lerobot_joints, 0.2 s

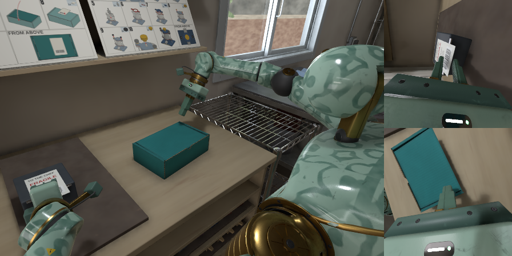R joints 122 13 -108 42 -70 91 -87, 692 -74 132, 5 49 -87, 100 -9 0, 0. L joints 125 98 -114 123 57 -32 -38, 562 427 94, 90 -13 -41, -41 0 -91, 22. Torso joints 195. Base. Camera 37 471 521, 65 -59 -47, -66 -75 5
{"right_j1.pos": 122.0, "right_j2.pos": 13.0, "right_j3.pos": -108.4, "right_j4.pos": 42.5, "right_j5.pos": -70.1, "right_j6.pos": 91.4, "right_j7.pos": -87.3, "right_grip.pos": 0, "left_j1.pos": 124.6, "left_j2.pos": 98.0, "left_j3.pos": -113.6, "left_j4.pos": 123.3, "left_j5.pos": 56.8, "left_j6.pos": -32.1, "left_j7.pos": -37.8, "left_grip.pos": 20, "t1.pos": 194.8, "forward.pos": 0.0, "left.pos": 0.0, "turn_left.pos": 0.0}

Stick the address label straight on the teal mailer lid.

{"right_j1.pos": 122.0, "right_j2.pos": 13.0, "right_j3.pos": -108.4, "right_j4.pos": 42.5, "right_j5.pos": -70.1, "right_j6.pos": 91.4, "right_j7.pos": -87.4, "right_grip.pos": 0, "left_j1.pos": 124.6, "left_j2.pos": 97.8, "left_j3.pos": -113.6, "left_j4.pos": 123.2, "left_j5.pos": 56.7, "left_j6.pos": -32.1, "left_j7.pos": -37.6, "left_grip.pos": 20, "t1.pos": 194.8, "forward.pos": 0.0, "left.pos": 0.0, "turn_left.pos": 0.0}
